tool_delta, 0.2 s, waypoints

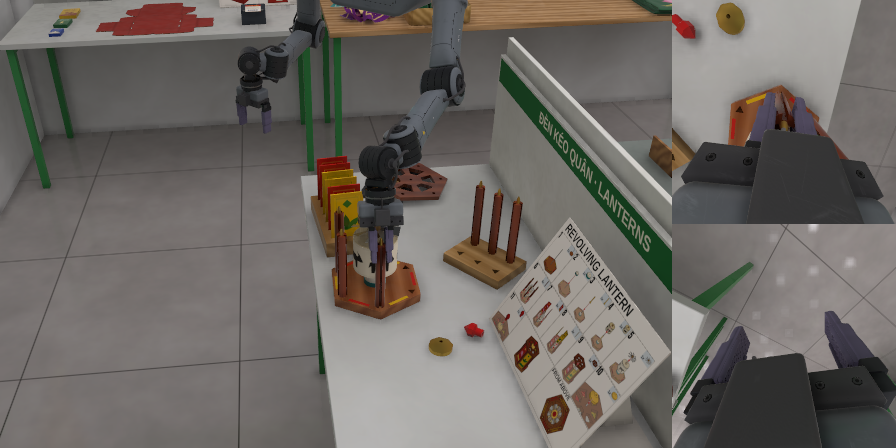R -272 948 2082, 0 100 0, -78 0 63, 94. L 84 912 1298, 2 94 -34, -100 0 -7, 22. Base. Camera 1080, -1 54 84, 100 2 0

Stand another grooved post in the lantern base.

L500500500500500500513
